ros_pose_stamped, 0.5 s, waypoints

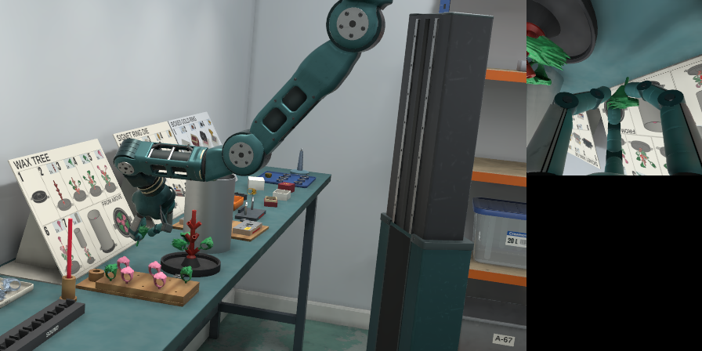R 445 -333 92, 9 -59 -80, 97 -13 20, 24, tips 0 -14 153, 22 12 153, -19 11 153. Base. Camera 567 1388 570, -22 -96 -19, -97 21 8
pose: {position: {x: 0.4446, y: -0.3332, z: 0.0919}, orientation: {x: 0.733, y: 0.604, z: -0.161, w: 0.268}}
gripper: {position: 0.0237}
thumb: {thumb_x: 0.0000, thumb_y: -0.0138, thumb_z: 0.1525}
index: {index_x: 0.0215, index_y: 0.0124, index_z: 0.1528}
middle: {middle_x: -0.0188, middle_y: 0.0108, middle_z: 0.1527}
base: {forward: 0.0000, left: 0.0000, turn_left: 0.000}

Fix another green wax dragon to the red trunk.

pose: {position: {x: 0.4119, y: -0.3530, z: 0.1137}, orientation: {x: 0.546, y: 0.816, z: -0.184, w: 0.041}}
gripper: {position: 0.0085}
thumb: {thumb_x: 0.0000, thumb_y: -0.0109, thumb_z: 0.1513}
index: {index_x: 0.0193, index_y: 0.0113, index_z: 0.1524}
middle: {middle_x: -0.0149, middle_y: 0.0069, middle_z: 0.1508}
